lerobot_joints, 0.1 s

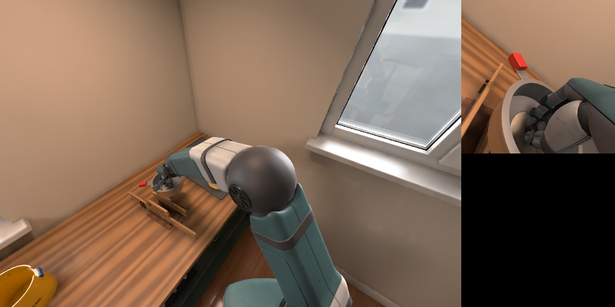R joints -49 28 99 15 0, 458 473 185, 1 2 -100, 67 75 2, 4, tips 14 37 124, 25 55 126, 7 56 125. Torso joints 630. Base. Head 4 42. Camera 23 179 769, 74 5 -67, 7 -100 0
{"j1.pos": -48.5, "j2.pos": 28.5, "j3.pos": 98.5, "j4.pos": 14.9, "j5.pos": 0.3, "grip.pos": 4, "thumb_x.pos": 14.0, "thumb_y.pos": 36.9, "thumb_z.pos": 123.7, "index_x.pos": 24.7, "index_y.pos": 55.3, "index_z.pos": 125.8, "middle_x.pos": 6.5, "middle_y.pos": 55.9, "middle_z.pos": 125.3, "t1.pos": 629.7, "forward.pos": 0.0, "left.pos": 0.0, "turn_left.pos": 0.0, "pan.pos": 4.1, "tilt.pos": 41.9}

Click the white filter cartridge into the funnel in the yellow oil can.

{"j1.pos": -48.6, "j2.pos": 28.3, "j3.pos": 98.6, "j4.pos": 14.9, "j5.pos": 0.4, "grip.pos": 0, "thumb_x.pos": 13.9, "thumb_y.pos": 51.8, "thumb_z.pos": 118.0, "index_x.pos": 22.8, "index_y.pos": 48.0, "index_z.pos": 123.2, "middle_x.pos": 6.1, "middle_y.pos": 47.5, "middle_z.pos": 121.1, "t1.pos": 629.8, "forward.pos": 1.6, "left.pos": 0.0, "turn_left.pos": 0.6, "pan.pos": 4.1, "tilt.pos": 41.9}
